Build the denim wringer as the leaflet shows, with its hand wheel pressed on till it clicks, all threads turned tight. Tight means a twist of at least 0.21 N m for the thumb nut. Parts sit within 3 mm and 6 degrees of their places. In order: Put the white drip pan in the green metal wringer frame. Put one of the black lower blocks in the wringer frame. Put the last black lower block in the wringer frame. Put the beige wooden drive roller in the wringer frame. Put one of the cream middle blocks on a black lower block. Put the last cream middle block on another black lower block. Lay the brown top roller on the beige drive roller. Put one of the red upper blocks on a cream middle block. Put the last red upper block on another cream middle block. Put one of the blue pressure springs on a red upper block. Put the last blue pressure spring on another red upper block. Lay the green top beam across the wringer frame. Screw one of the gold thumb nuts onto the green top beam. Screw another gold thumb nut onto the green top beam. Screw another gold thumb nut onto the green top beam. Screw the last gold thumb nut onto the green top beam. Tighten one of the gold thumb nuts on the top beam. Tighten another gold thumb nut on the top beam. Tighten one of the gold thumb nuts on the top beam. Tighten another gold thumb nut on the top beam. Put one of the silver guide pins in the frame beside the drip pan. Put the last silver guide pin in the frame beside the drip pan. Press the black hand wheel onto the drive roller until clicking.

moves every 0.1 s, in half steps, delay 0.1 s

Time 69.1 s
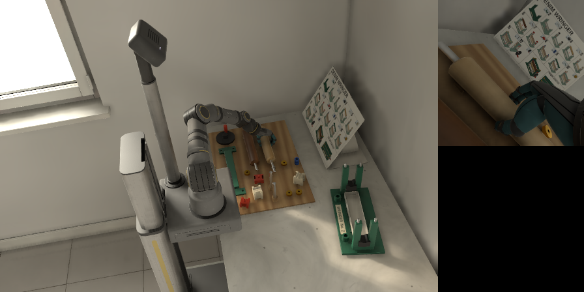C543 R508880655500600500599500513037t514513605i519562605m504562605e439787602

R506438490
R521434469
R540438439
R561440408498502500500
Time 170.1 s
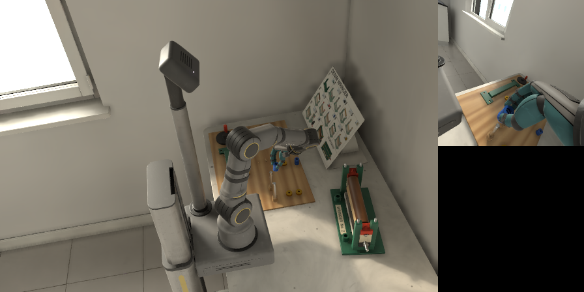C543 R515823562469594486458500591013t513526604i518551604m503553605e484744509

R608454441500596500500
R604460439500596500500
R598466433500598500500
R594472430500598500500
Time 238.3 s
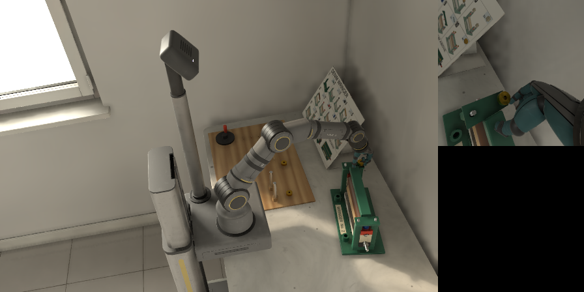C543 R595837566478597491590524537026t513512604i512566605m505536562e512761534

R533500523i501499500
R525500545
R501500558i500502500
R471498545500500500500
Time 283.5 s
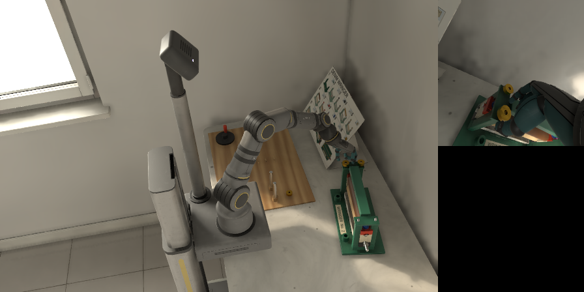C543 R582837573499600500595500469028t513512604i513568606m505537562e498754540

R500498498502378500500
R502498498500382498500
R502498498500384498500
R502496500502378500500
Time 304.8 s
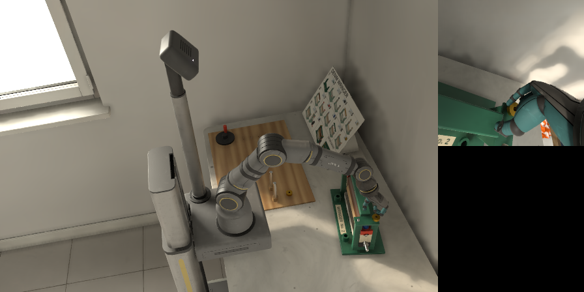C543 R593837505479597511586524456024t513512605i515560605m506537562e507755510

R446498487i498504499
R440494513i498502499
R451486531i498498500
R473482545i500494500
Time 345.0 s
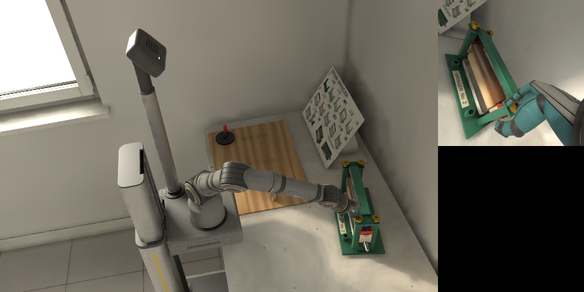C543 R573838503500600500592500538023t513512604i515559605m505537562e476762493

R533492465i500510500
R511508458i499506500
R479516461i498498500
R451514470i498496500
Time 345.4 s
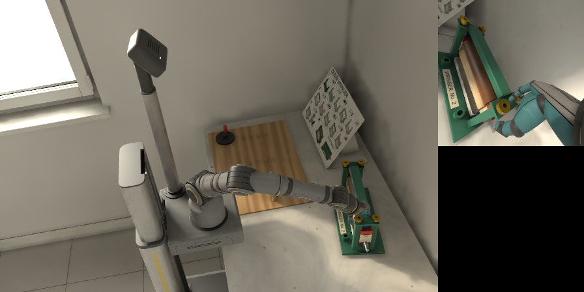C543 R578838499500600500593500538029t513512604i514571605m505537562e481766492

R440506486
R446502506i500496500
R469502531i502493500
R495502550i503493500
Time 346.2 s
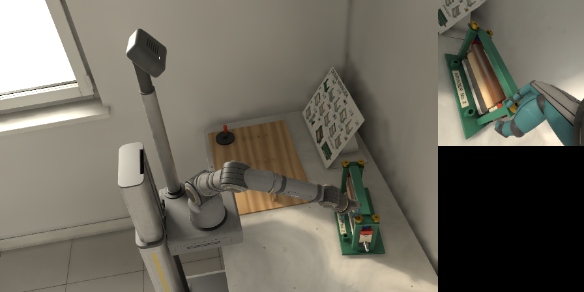C543 R573838503500600500593500538021t513512604i515554604m506537562e476762493

R533492463i499514501
R511508454i499509500
R479516461i499501500
R453514471i499498500
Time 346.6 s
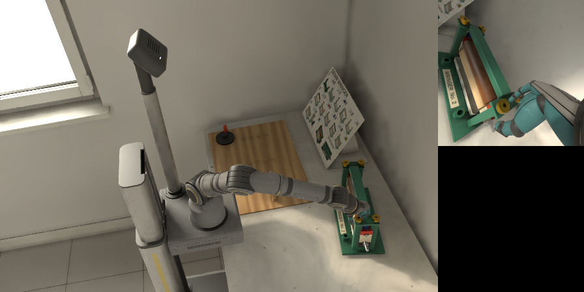C543 R578837499500600500593500538028t513512604i514569605m506537562e481766492

R440506488i499496500
R444504508
R469502531i502493500
R497500548i503494500
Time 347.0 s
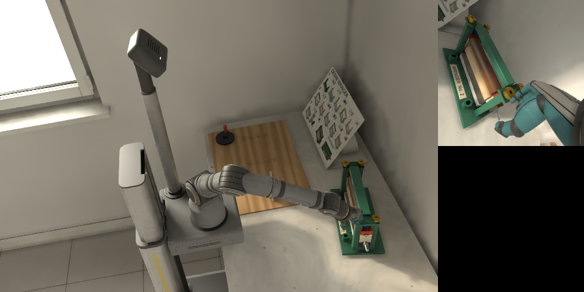C543 R570839496501600500593500537027t513512604i511568605m506537562e475763490

R530498551
R553494546i501503501
R557488520i500509501
R552480492i499515502
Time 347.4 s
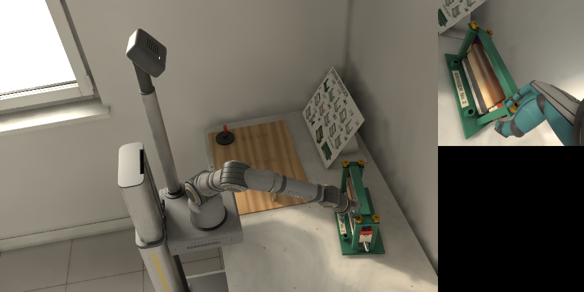C543 R573838503500600500592500538021t513512604i515554604m506537562e476762493

R535482479i498514501
R517488482i498508500
Ri499500500
Ri500497500
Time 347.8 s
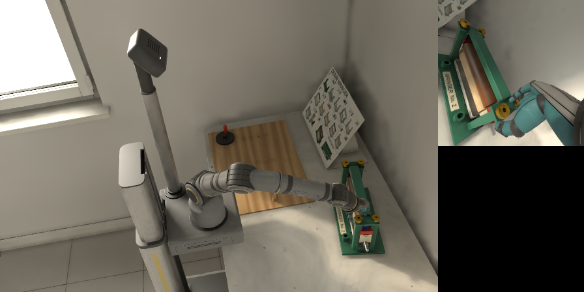C543 R578836501500600500593500538028t513512604i513570605m506537562e481765494

R500500500
hold
R494500488
R487502466
R475508455
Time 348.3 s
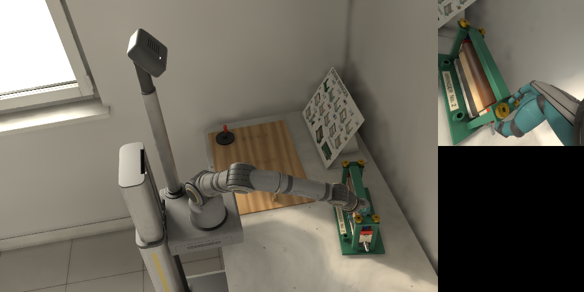C543 R578836501500600500593500538027t513512604i513567605m506537562e481765493

R463518463
R460520487
R462516513
R471508535i500499500
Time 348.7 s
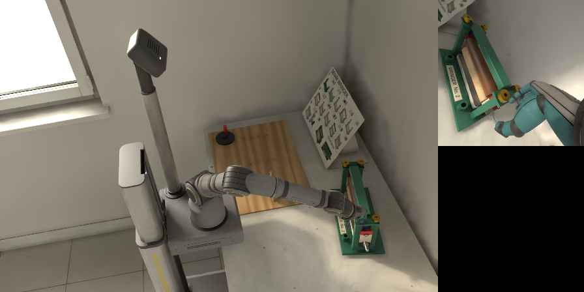C543 R573838495500600500593500538027t513512604i513568605m506537562e477765490

R482504553i501499500
R480502551
R471502527
R474502483i501508501
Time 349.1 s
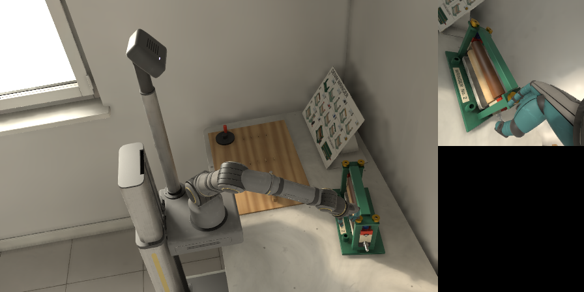C543 R569839500501600500593500537024t513512604i512560605m506537562e474761492

R490500448
R516500444i500501500
R539500465
R536500499
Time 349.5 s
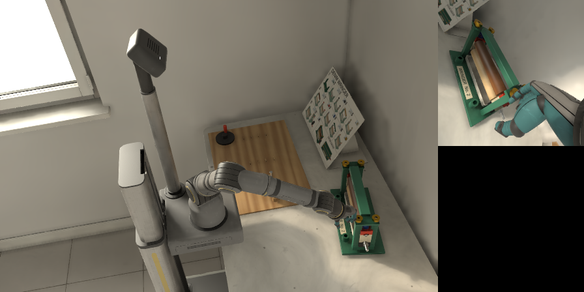C543 R567839496500600500593500538027t513512604i513568606m506537562e472761490

R515500524
R497500540e498490510
R490500554
R485500550
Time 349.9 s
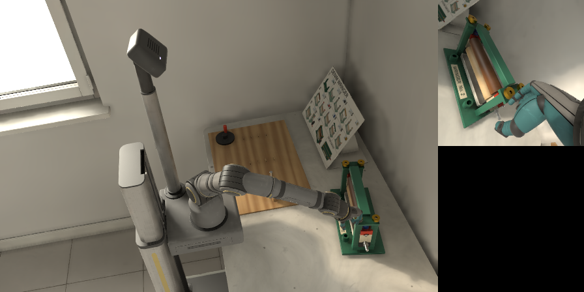C543 R570839496500600500593500537025t513512604i512563605m506537562e475763491

R473500525i501509501
R474500485i501510500
R490500450i500505500
R514500446i499500500
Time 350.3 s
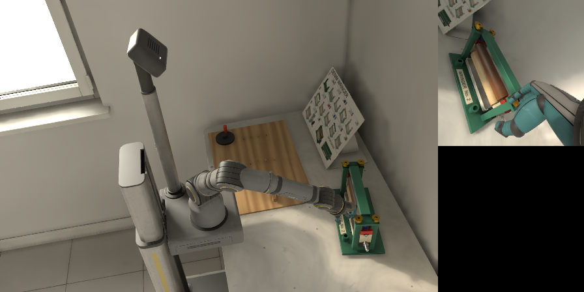C543 R567839501500600500593500538027t513512604i513568605m506537562e472760492

R537500465i499498500
R534500497
R515500522
R497500540i500499500
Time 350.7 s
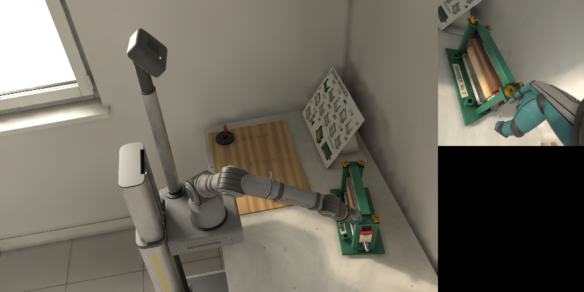C543 R570839494500600500593500538027t513512604i512568605m506537562e474764489

R490500554
R485500550
R471500523i501508501
R472502483i501509501
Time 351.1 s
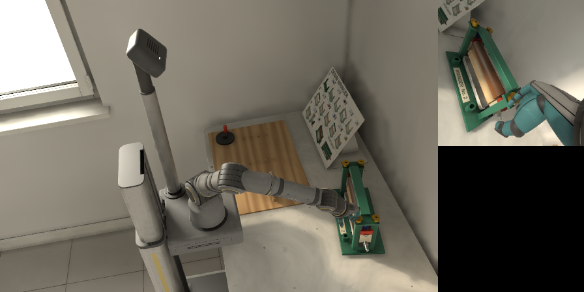C543 R569839500500600500593500537024t513512604i512560605m506537562e474762492

R490500448
R516500446i500500499
R537500467i500498500
R534500499
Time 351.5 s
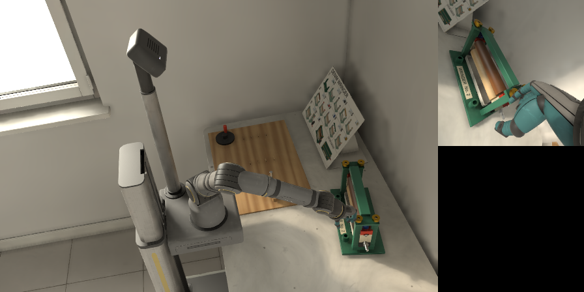C543 R567839496500600500593500538028t513512604i513568605m506537562e472762490

R515500522
R497500540
R490500554i500503500
R485500550
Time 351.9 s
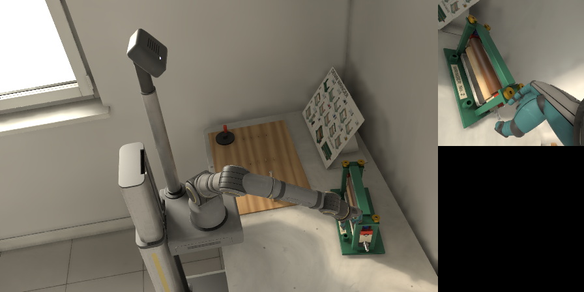C543 R570839496500600500593500537025t513512604i512562605m506537562e475763490

R471502523i501508500
R474502483i500509500
R490500448
R516500444i499500500
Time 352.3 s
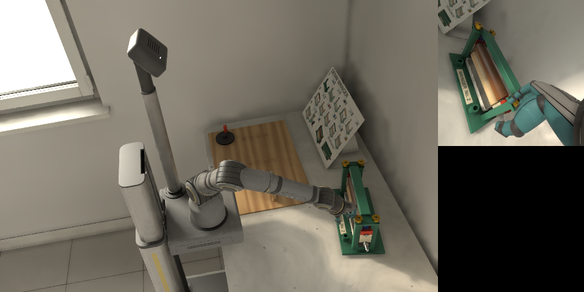C543 R567839501500600500593500538027t513512604i513567605m506537562e472760492

R537500467i500498500
R534500499
R515500524
R497498540
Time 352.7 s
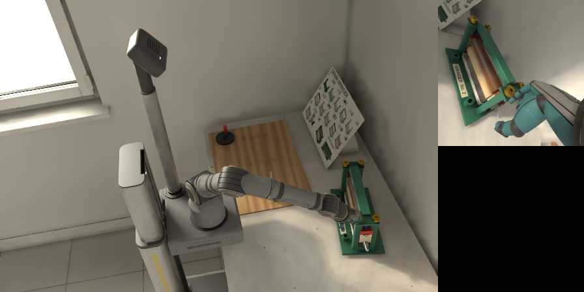C543 R570839494500600500593500538027t513512604i513567605m506537562e475764489

R490500554
R492500556i501505501
Ri501509501
R501502522i501510501
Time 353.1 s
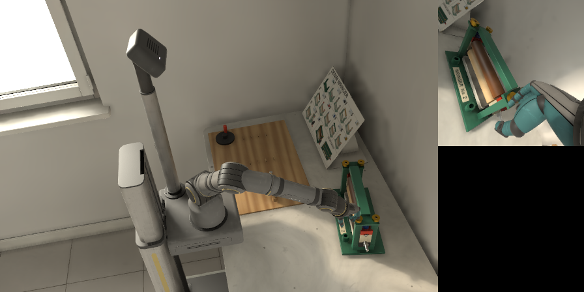C543 R569839500500600500593500537023t513512604i513560604m506537562e474761492

Ri500508501
Ri500501500
Ri500498500
hold
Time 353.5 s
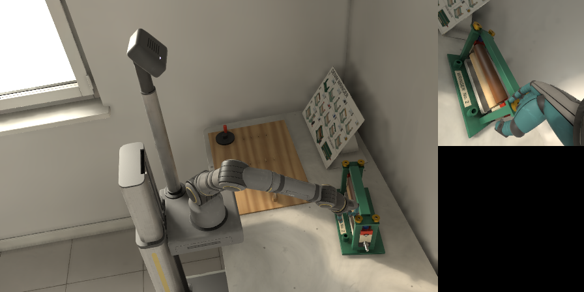C543 R570839503500600500593500538028t513512604i513570606m506537562e475761493

hold
R482500487
R469500471
R478500449
R502498438
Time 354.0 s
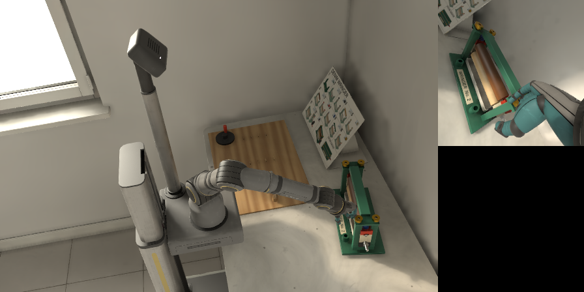C543 R568839502500600500593500538027t513512604i513567606m506537562e473760492

R529500453
R541500481
R526500513
R505500532
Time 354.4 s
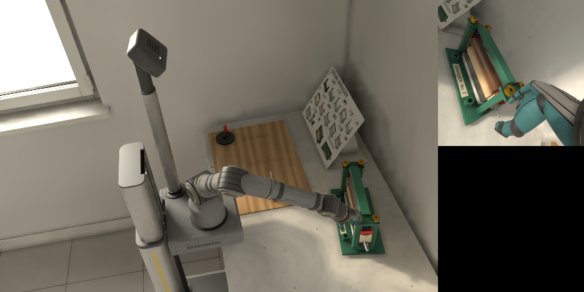C543 R570839494500600500593500538027t513512604i513567606m506537562e474763489

R491500546
R488500556
R475500545
R465502523
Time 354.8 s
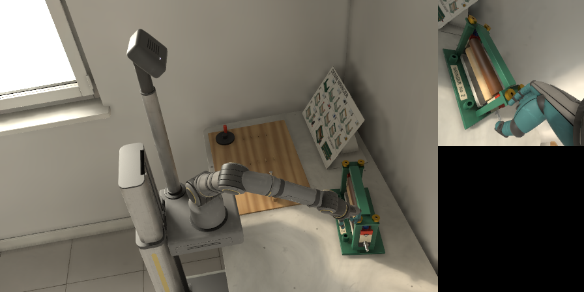C543 R570839497501600499593500536025t513512604i511563605m506537562e474762491

R481502471i501508500
R502500442i500502500
R527500453
R539500479
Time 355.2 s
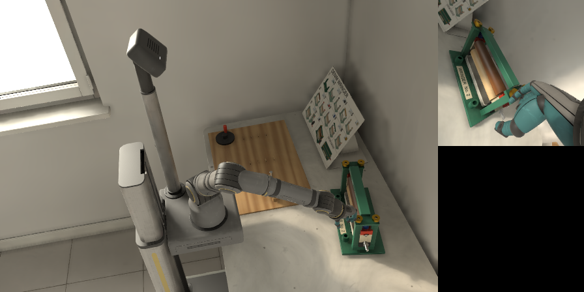C543 R567839496500600500593500538027t513512604i513568605m506537562e472761491

R526500513i500499500
R505500532500500500500
R493500546
R488500554
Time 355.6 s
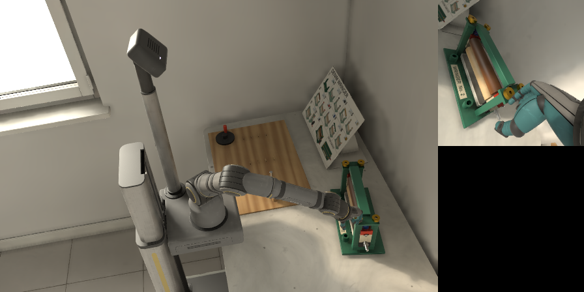C543 R570839496500600500593500537026t513512604i512564605m506537562e475763490

R477502539
R468502513i501508501
R479502467i501508501
R502500442i500502500e495520470
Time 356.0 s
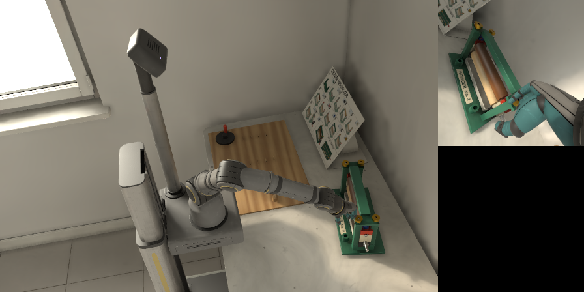C543 R567839501500600500593500538027t513512604i513567605m506537562e473760492

R527500455i500499500
R541500481
R526500513
R505500532
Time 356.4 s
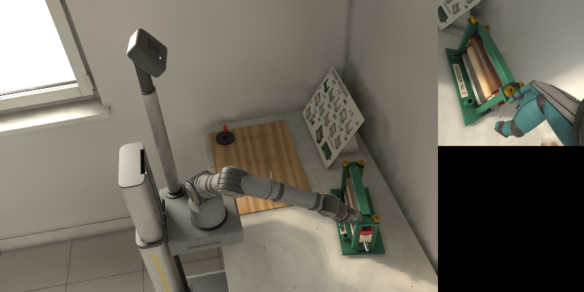C543 R570839494500600500593500538027t513512604i513567606m506537562e474764489

R491500546
R488500554
R477502539i502505500
R470502511
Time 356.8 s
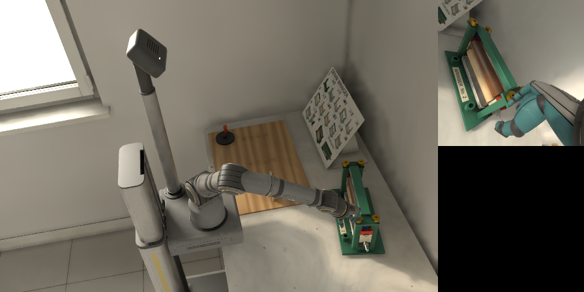C543 R569839500500600500593500537023t513512604i513560605m506537562e474762491

R481502467i500508500
R502500442i500501500
R527500455
R539500479
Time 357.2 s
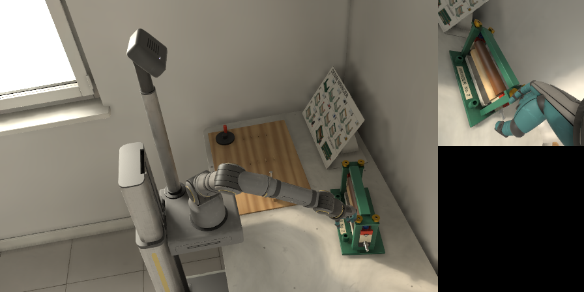C543 R567839496500600500593500538027t513512604i513568605m506537562e472761490

R526500513
R505500532
R493498546
R492498558
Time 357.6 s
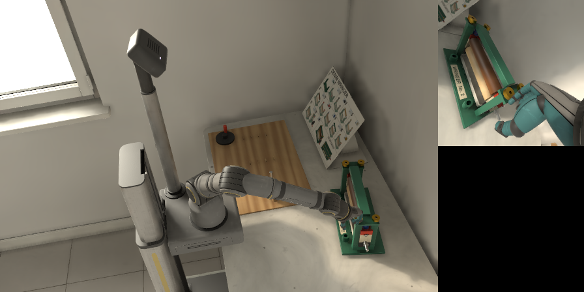C543 R571839496500600500593500537025t513512604i512564605m506537562e475764490

R506492558
R524488553i501508501
R550488517i500511501
R560492492500502500500i500508501
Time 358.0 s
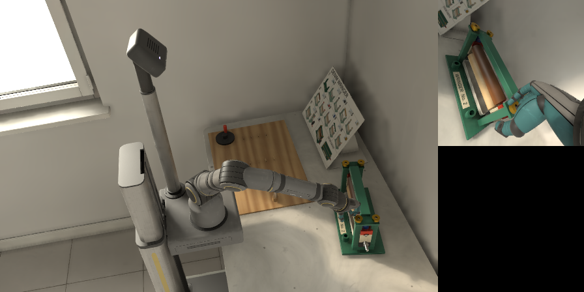C543 R572837504500600500593500538026t513512604i513565605m506537562e475761493

R549496483500510500500i500501500
R528498489500516500500i500498500
R510498496500516498500
hold
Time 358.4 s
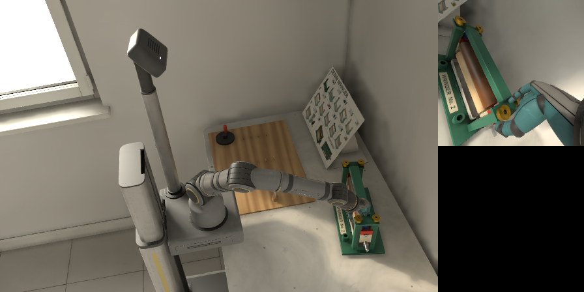C543 R579837502500600500594500533027t513512604i513568605m506537562e481765494

hold
hold
hold
R502504500t500505501i500495500
R502508500
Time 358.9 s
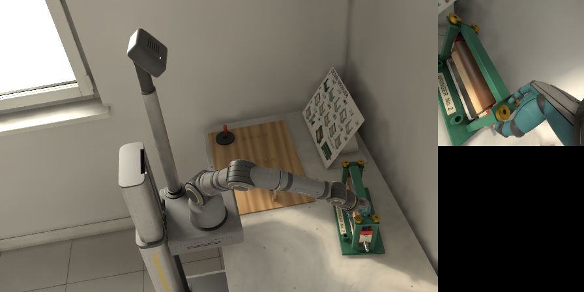C543 R579837502501600500595499530027t513512604i513567605m506537562e481764495

R500514500i500495500
R500514500t500505500i500495500
Rt500505500i500495500
Rt500505500i500495500
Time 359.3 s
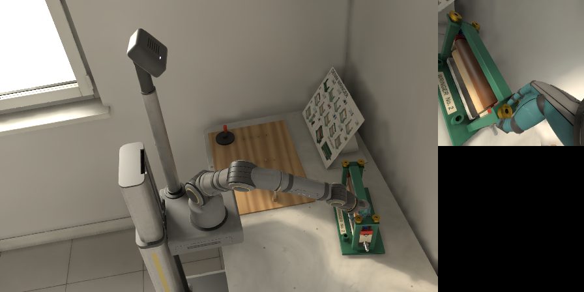C543 R579839502500600500595499530018t513518605i513560606m506537562e481765495

Rt500506500i500495500
R500500500t500506500i500494500
Rt500509498i501491498
Rt502525490i504476490m500500498
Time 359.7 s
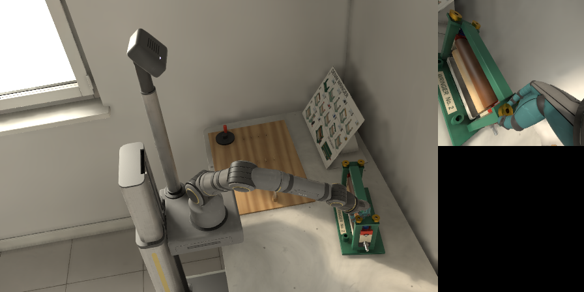C543 R579839502501600500595499530012t513522605i513557606m506537562e482765495

Rt505538480i507463479m500500497
Rt505541476i505461475
Ri503460474m500500497
R500500500500502502500
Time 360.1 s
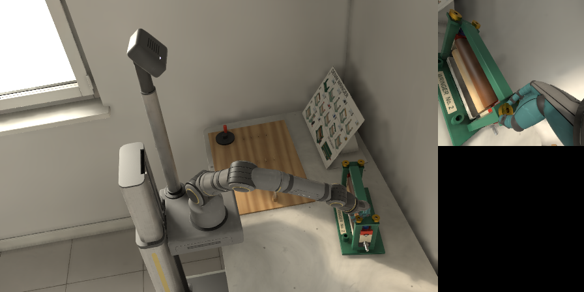C543 R579839502501600500595499530009t513524604i514555605m506537559e482765495

R502498498500512502500t507540476i507461475m500500497
R502498498500522500500
R502498500500520500500
Rm500500498
